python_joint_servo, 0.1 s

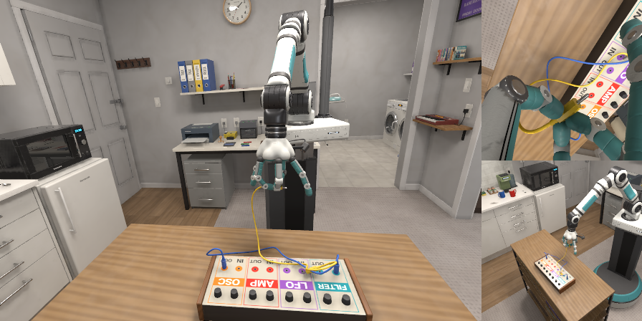R joints 26 30 99 0 41 14, 593 -259 207, 16 -8 -98, 76 -63 17, 7, tips 0 -11 132, 89 -29 145, 7 10 132, -7 10 132, -89 -29 145. Torso joints 788. Base. Camera 1172 -397 505, -94 7 -33, 10 99 -7
arm.servo_j([0.452, 0.522, 1.735, -0.003, 0.709, 0.243])
arm.gripper.move(0.007)
arm.move_thumb(0.000, -0.011, 0.132)
arm.move_index(0.089, -0.029, 0.145)
arm.move_middle(0.007, 0.010, 0.132)
arm.move_ring(-0.007, 0.010, 0.132)
arm.move_little(-0.089, -0.029, 0.145)
torso.move(0.788)
base.move(0.000, 0.000, 0.000)

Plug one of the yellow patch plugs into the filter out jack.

arm.servo_j([0.509, 0.508, 1.676, -0.009, 0.736, 0.233])
arm.gripper.move(0.000)
arm.move_thumb(0.000, 0.003, 0.120)
arm.move_index(0.090, -0.029, 0.145)
arm.move_middle(0.000, -0.001, 0.122)
arm.move_ring(0.001, -0.002, 0.121)
arm.move_little(-0.090, -0.029, 0.145)
